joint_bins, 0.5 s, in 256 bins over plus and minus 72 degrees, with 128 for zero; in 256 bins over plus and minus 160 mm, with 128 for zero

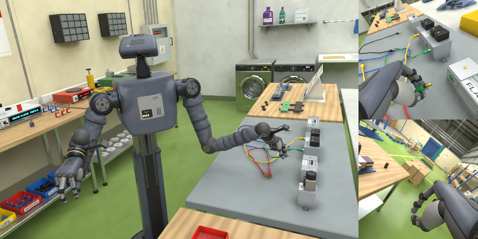R joints 8 30 13 132 7 -91 30, 492 -408 244, 32 -14 -94, 81 -47 35, 19, tips 11 23 124, 20 37 119, 4 78 125, -10 41 60, -22 40 54. L joints 10 10 38 103 -37 -97 89, 360 607 77, 28 25 -93, 67 -74 0, 10, tips 14 -33 124, 23 -57 126, 7 -58 125, -10 -43 56, -22 -42 51. Torso joints 791. Base. Camera 1407 -352 778, -88 34 -33, 38 92 -8

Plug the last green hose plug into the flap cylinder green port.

128 128 128 128 128 128 128 50 128 128 128 128 128 128 128 128 128 128 128 128 128 128 128 128 128 128 128 128 128 128 0 128 128 128 128 128 128 128 128 128 128 128 128 128 128 128 128 128 128 128
